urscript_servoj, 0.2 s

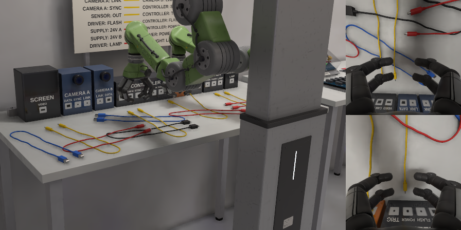R joints -15 -3 64 45 50 -135 -26, 525 -76 44, 0 0 -100, -3 100 0, 40, tips 18 -28 131, 18 28 130, -18 28 131, -18 -28 131. L joints 0 -35 83 67 114 155 24, 427 196 85, 0 0 -100, 0 100 0, 40, tips 18 28 130, 18 -27 130, -18 -27 130, -18 27 130. Torso joints 725. Base. Camera -963 1061 551, 76 -57 -30, -59 -80 2
servoj([-0.2674, -0.0496, 1.1204, 0.7876, 0.8784, -2.3571, -0.4582]) # right
rq_move(174) # right
set_thumb([0.018, -0.028, 0.131]) # right
set_index([0.018, 0.028, 0.130]) # right
set_middle([-0.018, 0.028, 0.131]) # right
set_ring([-0.018, -0.028, 0.131]) # right
servoj([-0.0061, -0.6059, 1.4545, 1.1650, 1.9928, 2.7027, 0.4235]) # left
rq_move(175) # left
set_thumb([0.018, 0.028, 0.130]) # left
set_index([0.018, -0.027, 0.130]) # left
set_middle([-0.018, -0.027, 0.130]) # left
set_ring([-0.018, 0.027, 0.130]) # left
set_torso([0.725])
set_base([0.000, 0.000, 0.0000])

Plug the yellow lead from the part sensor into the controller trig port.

servoj([-0.2760, -0.0508, 1.1143, 0.7913, 0.8733, -2.3503, -0.4577]) # right
rq_move(173) # right
set_index([0.018, 0.029, 0.131]) # right
servoj([-0.0058, -0.6071, 1.4584, 1.1632, 1.9912, 2.7049, 0.4213]) # left
rq_move(174) # left
set_index([0.018, -0.028, 0.130]) # left
set_middle([-0.018, -0.028, 0.130]) # left
set_ring([-0.018, 0.028, 0.130]) # left
